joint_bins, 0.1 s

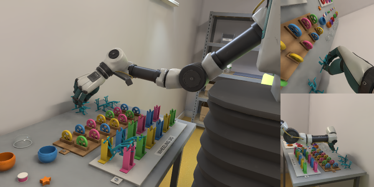R joints 40 2 54 -138 68 73, 639 -55 85, 50 -1 -86, 3 100 0, 2, tips 15 37 124, 23 54 125, 6 54 126, -10 41 58, -21 41 53. Torso joints 370. Base. Camera 103 555 359, 41 -87 -26, -89 -44 10

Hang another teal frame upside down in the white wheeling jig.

116 129 152 129 140 138 0 128 129 128 128 127 128 128 128 128 128 128 128 128 128 128 128 128 128 128
